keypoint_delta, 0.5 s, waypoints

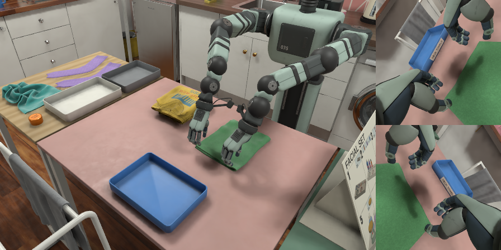R 51 681 839, 6 99 11, -51 12 -85, 33, tips 13 16 104, 18 61 106, 4 62 106, -11 63 102. L 155 679 738, 9 99 7, 83 -12 55, 33, tips 13 -17 105, 17 -62 105, 3 -62 105, -11 -63 103. Base. Camera 1534, 0 59 81, 100 0 0

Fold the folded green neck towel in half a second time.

R498537494502498505507501513t500501500i500500500m500500500r500500500 L495539496504497504513500509t500499500i500500500m500501500r500500500
